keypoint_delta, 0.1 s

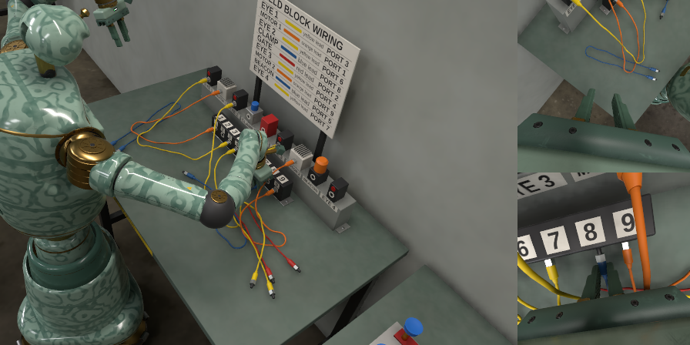R 120 1043 965, 19 97 14, 61 0 -80, 13. L -376 820 1382, 31 94 -14, -44 1 -90, 32. Base. Camera 1937, 8 71 70, 99 -12 0

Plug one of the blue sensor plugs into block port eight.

R505501504511499492496499512 L502501502500500499500500499 B500500500
